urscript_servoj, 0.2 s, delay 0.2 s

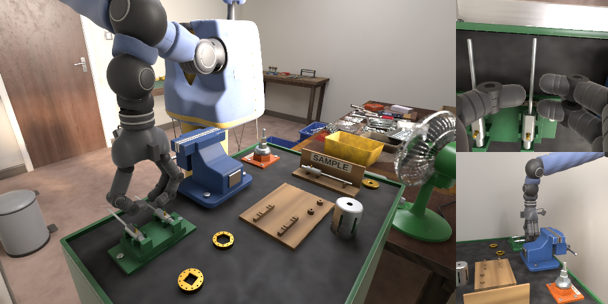R joints 5 117 -20 105 -69 21 13, 504 -779 37, 0 0 -100, -1 100 0, 12, tips 0 -18 159, 15 17 160, -15 17 160. Torso joints 635. Base. Camera 919 -1001 369, -60 68 -42, 75 67 1
servoj([0.0797, 2.0357, -0.3436, 1.8393, -1.1982, 0.3710, 0.2348])
rq_move(234)
set_thumb([0.000, -0.018, 0.159])
set_index([0.015, 0.017, 0.160])
set_middle([-0.015, 0.017, 0.160])
set_torso([0.635])
set_base([0.000, 0.000, 0.0000])

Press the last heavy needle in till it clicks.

servoj([0.1650, 2.0484, -0.4307, 1.8785, -1.1894, 0.3660, 0.2311])
set_middle([-0.015, 0.016, 0.160])
set_base([0.000, 0.000, -0.0002])
